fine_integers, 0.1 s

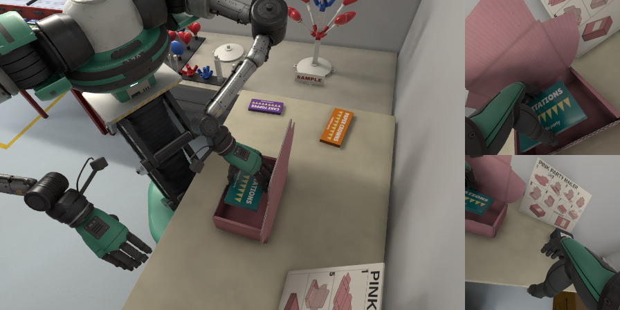R 412 -275 152, 0 13 -99, 99 15 2, 73, tips 15 3 124, 21 91 125, 4 91 125, -13 91 122, -28 93 108. L 470 46 100, 0 -1 -100, -89 -46 0, 92, tips 14 7 124, 20 -101 126, 4 -99 126, -13 -99 122, -28 -96 107. Base. Camera 792 -209 773, -51 34 -79, 67 73 -11
41210,-27516,15172,-19923,-23171,-1565,7310,1454,252,12436,2107,9057,12522,405,9066,12507,-1252,9102,12184,-2802,9273,10795,46989,4624,10047,26820,-16220,96,9196,1401,673,12428,2029,-10135,12558,427,-9910,12557,-1288,-9923,12163,-2795,-9591,10665,0,0,0

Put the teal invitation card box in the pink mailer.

41205,-27527,15163,-19921,-23169,-1560,7293,1461,261,12438,2104,9022,12499,409,9059,12465,-1207,9132,12178,-2797,9293,10832,47485,4911,6314,26828,-16217,71,7734,1289,-405,12621,2086,-9780,12652,490,-9405,12593,-1282,-9656,12193,-2812,-9721,10644,-14,7,-2
